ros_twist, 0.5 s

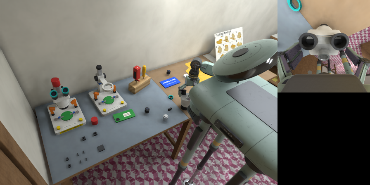R 434 -138 127, -22 15 -97, -55 -84 -1, 120. Base. Camera -163 691 1036, 60 -40 -69, -50 -86 6

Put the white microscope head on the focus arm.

twist: {linear: {x: -0.001, y: 0.000, z: -0.036}, angular: {x: 0.00, y: 0.01, z: 0.00}}
gripper: {position: 0.070}
cmd_vel: {linear: {x: 0.000, y: 0.000}, angular: {z: 0.000}}
